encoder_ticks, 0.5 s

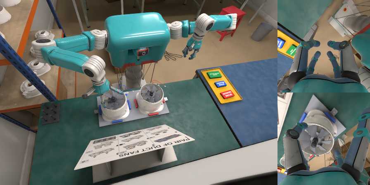R joints 105 79 -73 106 -69 95 59, 457 -294 145, 4 4 -100, -99 13 -3, 105, tips 0 -59 123, 96 0 108, 0 59 123, -93 0 112. L joints 104 86 -53 131 -52 102 -18, 303 266 180, 1 -1 -100, -6 -100 1, 31, tips 0 22 123, 22 0 123, 0 -22 123, -22 0 123. Torso joints 266. Base. Camera 846 -262 764, -50 20 -84, 28 96 6
3239,2943,1212,3249,1266,3127,2719,105,0,-59,123,96,0,108,0,59,123,-93,0,112,3227,3029,1441,3544,1453,3204,1845,31,0,22,123,22,0,123,0,-22,123,-22,0,123,266,0,0,2048

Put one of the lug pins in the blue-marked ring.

3131,3209,1233,3307,1284,3020,2649,73,0,-47,123,97,0,108,0,37,123,-96,0,108,3227,3029,1441,3544,1453,3204,1845,31,0,22,123,22,0,123,0,-22,123,-22,0,123,266,0,0,2048
